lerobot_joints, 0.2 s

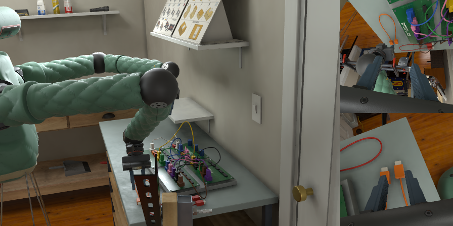R joints 101 31 -130 125 85 -94 13, 535 -209 58, -10 -61 -78, -99 17 -1, 30. L joints 91 39 -91 101 -53 72 110, 721 27 275, -36 -54 -76, 82 -57 1, 49. Torso joints 774. Base. Camera 262 -1561 745, 28 92 -28, 95 -31 -5
{"right_j1.pos": 100.7, "right_j2.pos": 30.9, "right_j3.pos": -130.2, "right_j4.pos": 125.2, "right_j5.pos": 85.0, "right_j6.pos": -94.0, "right_j7.pos": 13.1, "right_grip.pos": 27, "left_j1.pos": 90.9, "left_j2.pos": 39.5, "left_j3.pos": -91.3, "left_j4.pos": 100.8, "left_j5.pos": -52.7, "left_j6.pos": 71.9, "left_j7.pos": 109.8, "left_grip.pos": 44, "t1.pos": 773.7, "forward.pos": 0.0, "left.pos": 0.0, "turn_left.pos": 0.0}

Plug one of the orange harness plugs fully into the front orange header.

{"right_j1.pos": 99.9, "right_j2.pos": 31.5, "right_j3.pos": -129.6, "right_j4.pos": 125.0, "right_j5.pos": 85.7, "right_j6.pos": -92.9, "right_j7.pos": 14.7, "right_grip.pos": 27, "left_j1.pos": 91.7, "left_j2.pos": 41.9, "left_j3.pos": -92.5, "left_j4.pos": 106.4, "left_j5.pos": -55.6, "left_j6.pos": 64.6, "left_j7.pos": 119.5, "left_grip.pos": 44, "t1.pos": 773.8, "forward.pos": 0.0, "left.pos": 0.0, "turn_left.pos": 0.0}
